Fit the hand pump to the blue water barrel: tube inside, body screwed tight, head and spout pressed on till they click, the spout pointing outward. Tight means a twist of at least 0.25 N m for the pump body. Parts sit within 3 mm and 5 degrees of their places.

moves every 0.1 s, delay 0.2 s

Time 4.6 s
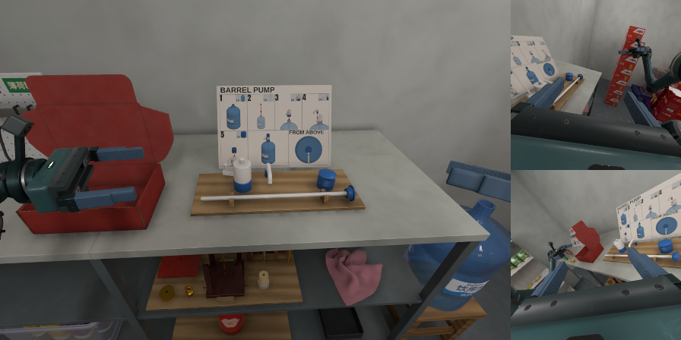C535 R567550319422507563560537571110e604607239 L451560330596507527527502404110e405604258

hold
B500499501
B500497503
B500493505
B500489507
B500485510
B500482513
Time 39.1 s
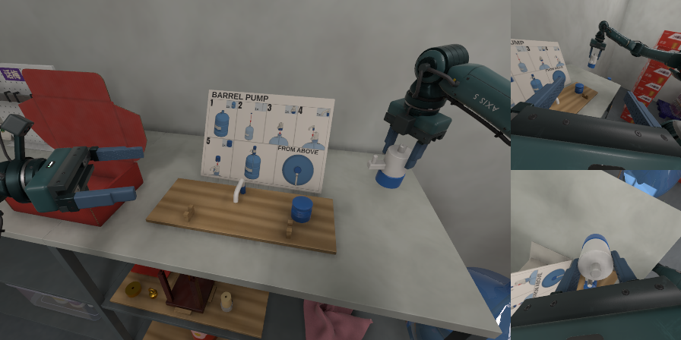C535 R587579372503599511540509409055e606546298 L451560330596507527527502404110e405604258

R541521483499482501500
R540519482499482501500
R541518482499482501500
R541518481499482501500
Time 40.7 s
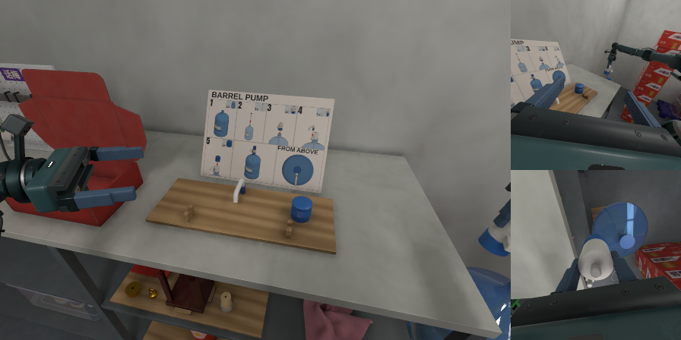C535 R649606342495600503599505487055e627552271 L451560330596507527527502404110e405604258

R522506487499482498500
R519505488499482498500
R516504490500482498500
R514503491500484498500
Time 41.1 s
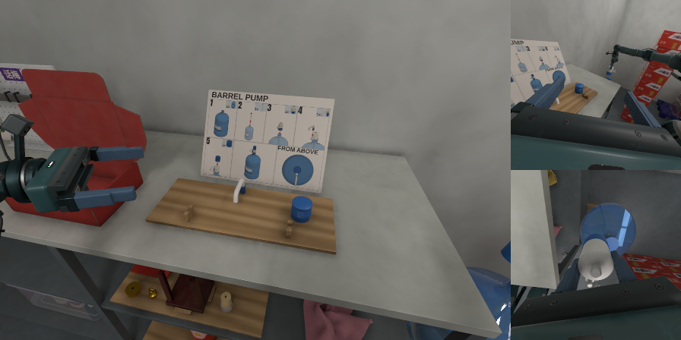C535 R659610336497600501599503514055e628552269 L451560330596507527527502404110e405604258

R511502493500486498500
R507502496500490499500
R503501497500494499500
R501500499
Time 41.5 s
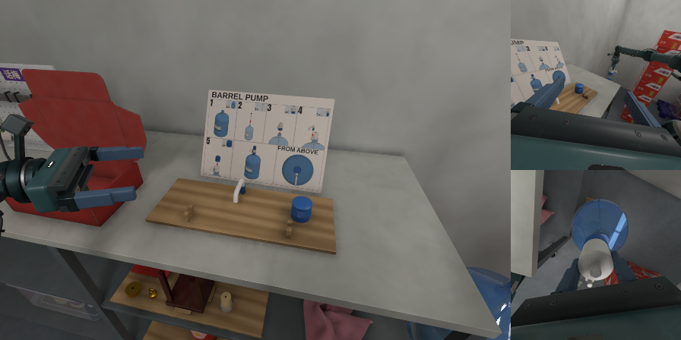C535 R665611332500600500593500537055e628552268 L451560330596507527527502404110e405604258

hold
hold
hold
hold
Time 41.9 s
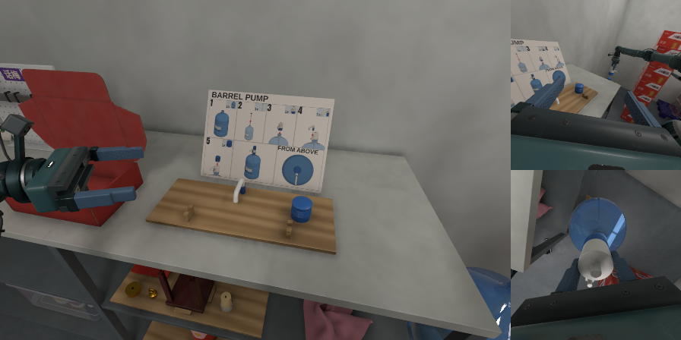C535 R666612332500600500591499542055e629552267 L451560330596507527527502404110e405604258

R502510499
R505521498500499500500
R506525498
R504523499
R502519499
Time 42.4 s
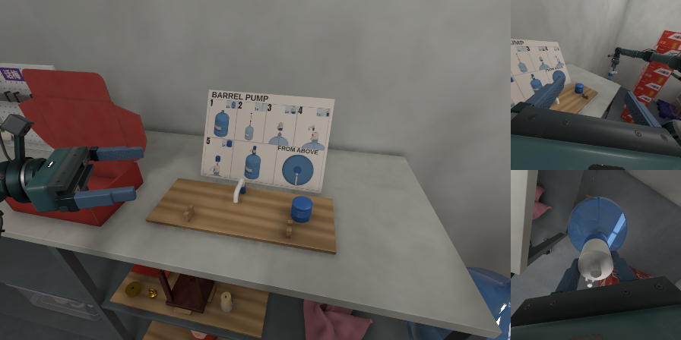C535 R667614332500600500591500542055e628553268 L451560330596507527527502404110e405604258

R501516499
R500515499
R499515500
R499516500
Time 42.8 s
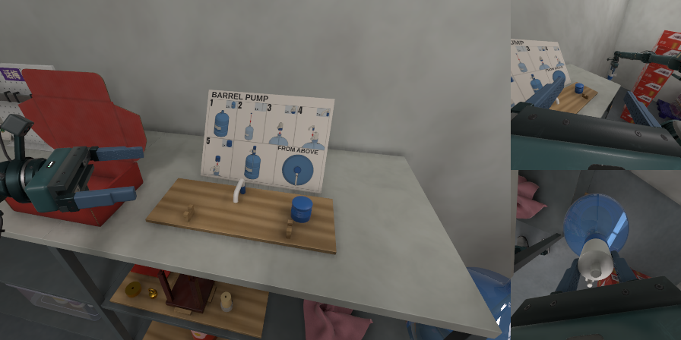C535 R669624331501600500591499542055e627556270 L451560330596507527527502404110e405604258

R500513501
hold
hold
hold
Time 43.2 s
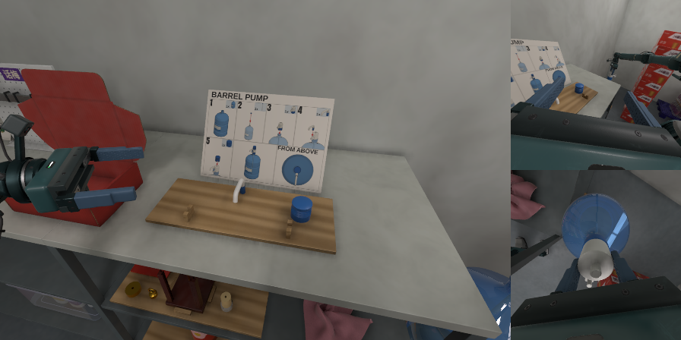C535 R669627331501600501591499542055e626558271 L451560330596507527527502404110e405604258

hold
R499503499499521501500
R499504499499542501500
R499504499499552500500
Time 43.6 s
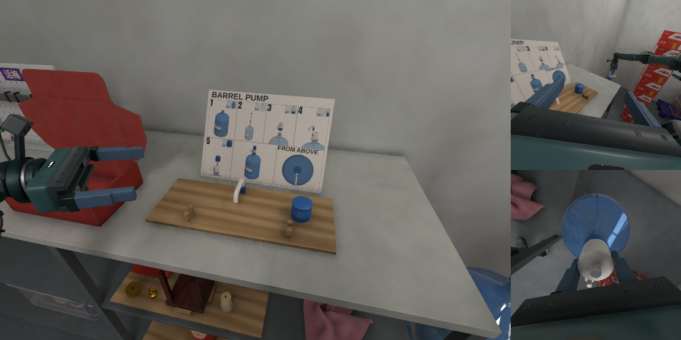C535 R669627331501600501591499542055e626558271 L451560330596507527527502404110e405604258

R500503500499553501500
R500503500499553501500
R500503499499553500500
R500503499499553501500
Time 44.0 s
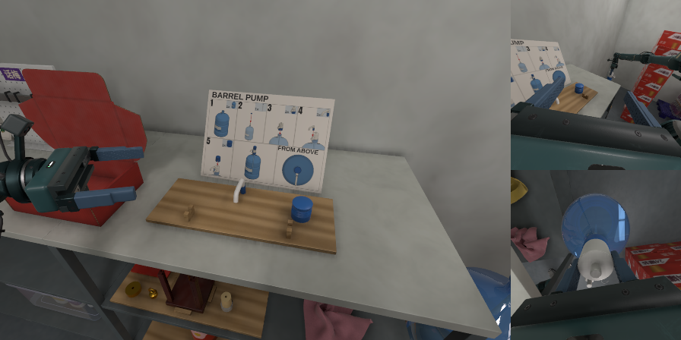C535 R669628332501600501597499476055e626558272 L452560331596507527527502404110e406604258

R500503499499553501500
R500503499499553501500
R500503499499554501500
R500502499499554501500
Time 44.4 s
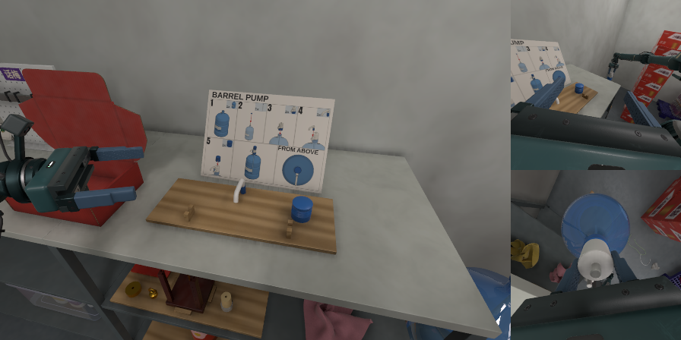C535 R669628332501600500553500415055e626558272 L452560330596507527527502404110e406604258

R500502499499553501500
R500502499499553501500
R500502499499553501500
R500501499499553501500
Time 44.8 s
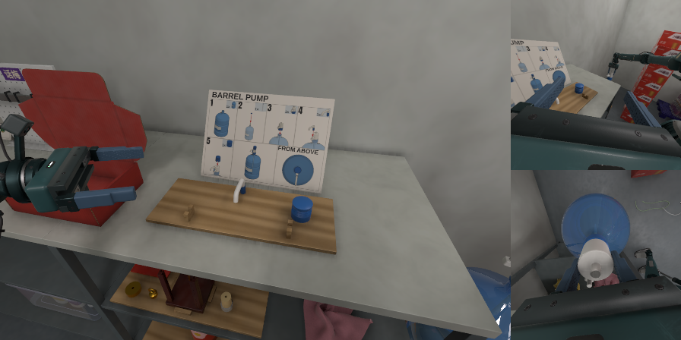C535 R669628332501600500479500402055e626558272 L451560330596507527527502404110e406604258

R500501499499553501500e499498504
R500501499499554501500
R500500498499554501500
R500500498499553501500
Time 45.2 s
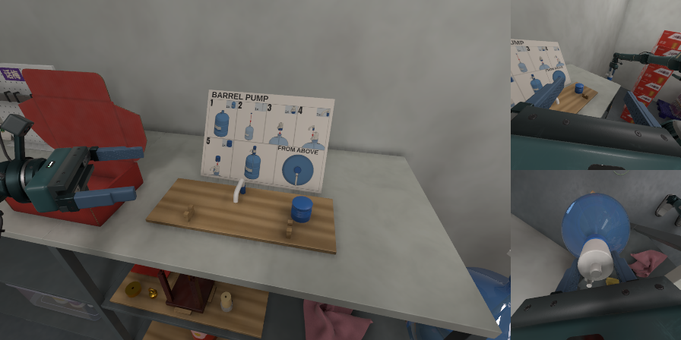C535 R669628332501600500423501437055e625558273 L451560330596507527527502404110e405604258

R500500498499549501500
R500500498499531501500
hold
hold
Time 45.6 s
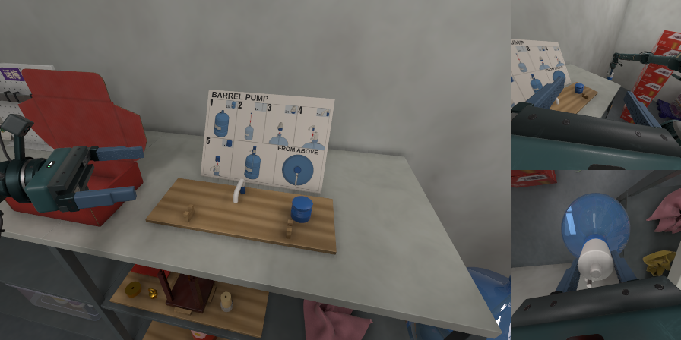C535 R669628332500600500401500517055e625558273 L451560330596507527527502404110e405604258

hold
hold
R499500498499500502511
hold
R500500500500500501500
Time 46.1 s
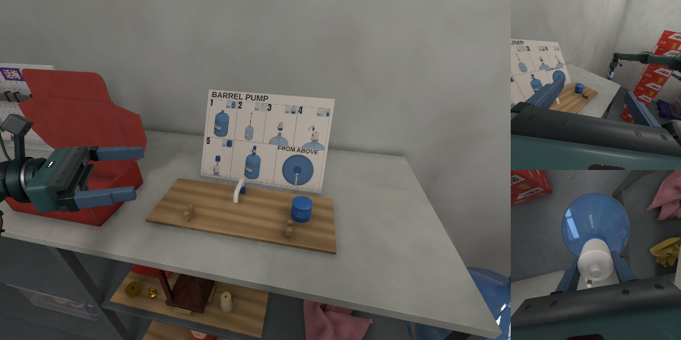C535 R669628332500600500404500527055e625558273 L451560330596507527527502404110e405604258

R499499501
R499499500500488500500
R500500500500467500500
R500500500500452501500
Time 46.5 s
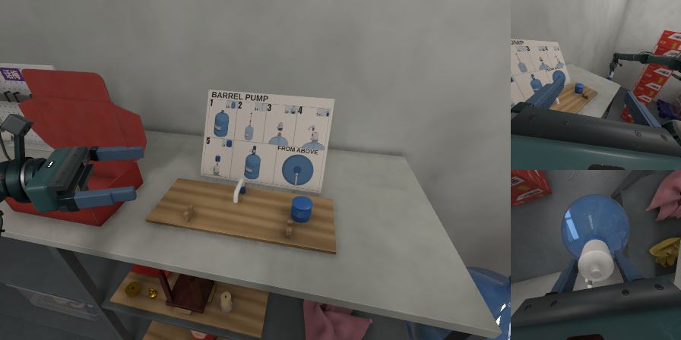C535 R669628331499600500404499527066e625558273 L451560330596507527527502404110e405604258

R500500500500448501500
R500500500501447500500
R500500500501447500500
R500500500500447500500
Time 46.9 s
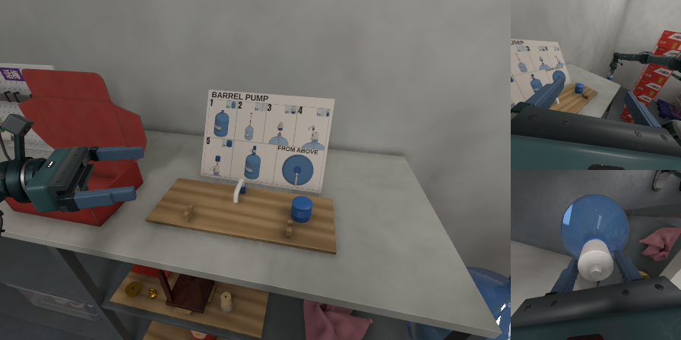C535 R669628331499600499409499459066e625558274 L451560330596507527527502404110e405604258

R500500500500447500500
R500500500501447501500
R501500500501447501500
R500500500501447500500
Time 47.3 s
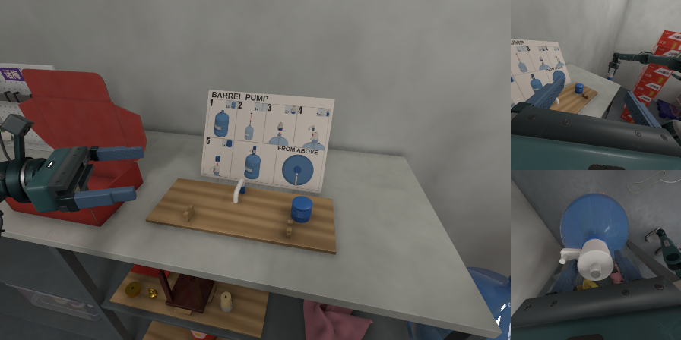C535 R669628331500600499464499407066e625558273 L451560330596507527527502404110e405604258

R500500500500446500500
R500500500500447500500
R500500501501447500500
R500500500501447500500
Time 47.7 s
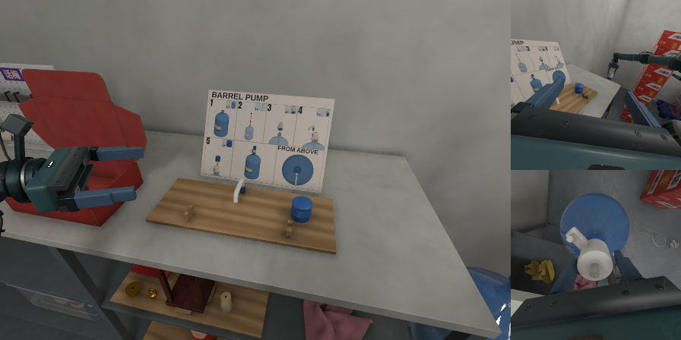C535 R669628331500600499531499405066e625558273 L451560330596507527527502404110e405604258

R500500499501447501500
R500500500500447501500
R501500500500447500500
R500500500501447500500
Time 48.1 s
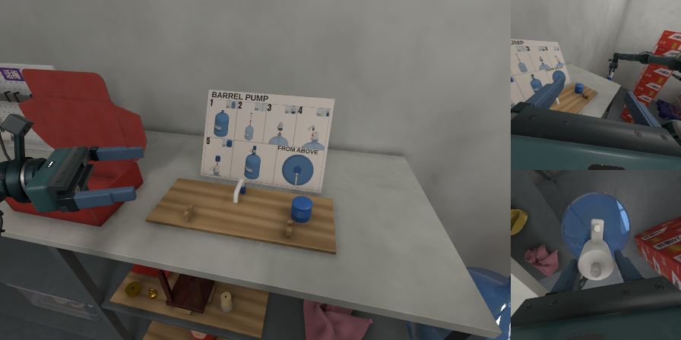C535 R669628331500600500593500464066e626558272 L451560330596507527527502404110e405604258

R500500500501447500500
R500500500501447500500
R500500500500447501500
R500500500500447501500
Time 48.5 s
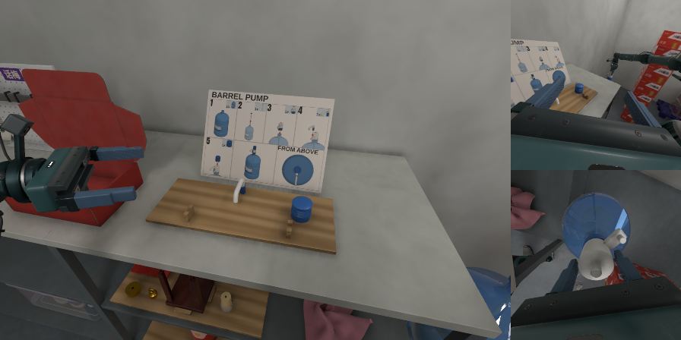C535 R669628331501600500595499531066e626558272 L451560330596507527527502404110e405604258

R500500501501446500500
R500500500501446500500
R500500500500447500500
R500500500500447500500
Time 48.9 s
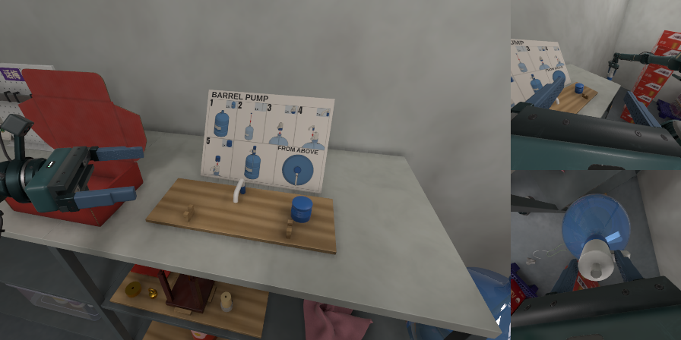C535 R669628331500600501546499589066e626558272 L451560330596507527527502404110e405604258

R500500500500447501500
R500500499500459501500
R499500500500479500500
hold
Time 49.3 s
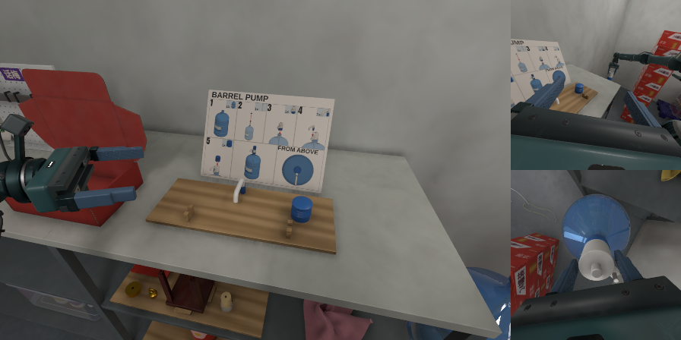C535 R669628331499600500470500595066e625559273 L451560330596507527527502404110e405604258

hold
R500501500500501500460
R500501500500501500460
R500500500500500500460
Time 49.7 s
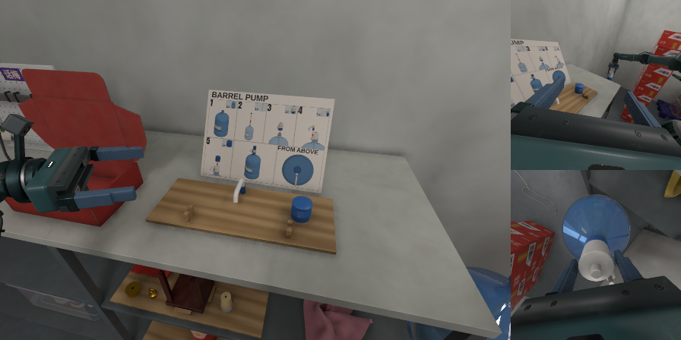C535 R669628331499600500452500588065e625559272 L451560330596507527527502404110e405604258

R501500500500500500490
R500500500500500500490
R500500500500500500490
hold
hold
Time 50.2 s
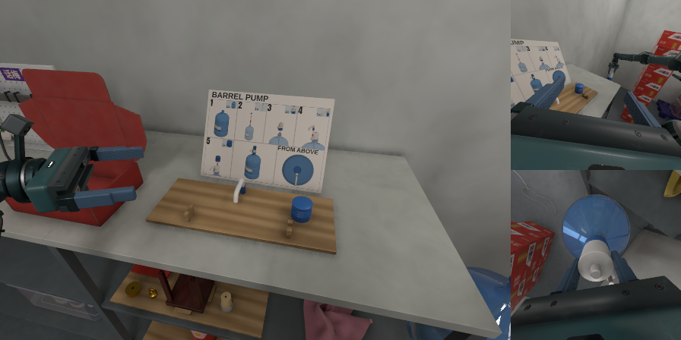C535 R669628331499600500453500588055e625559273 L451560330596507527527502404110e405604258

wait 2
R501500500500522500500
R501500500500544500500
R501500500500553500500
R501500500499553500500
R501500500499554500500
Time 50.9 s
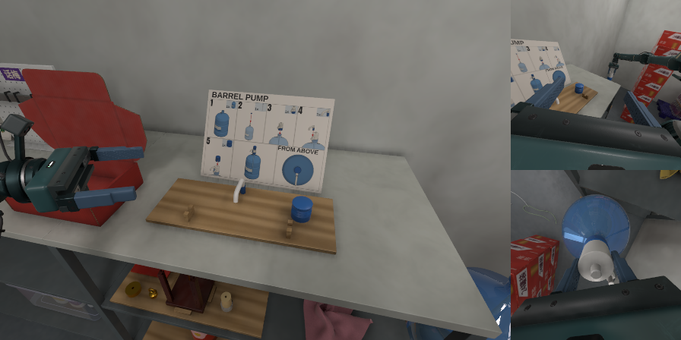C535 R669628332499600501482499598055e625559272 L451560330596507527527502404110e405604258

R501500499499554500500e500496499
R500500499499554500500
R500500499498554500500
R500500499498553500500
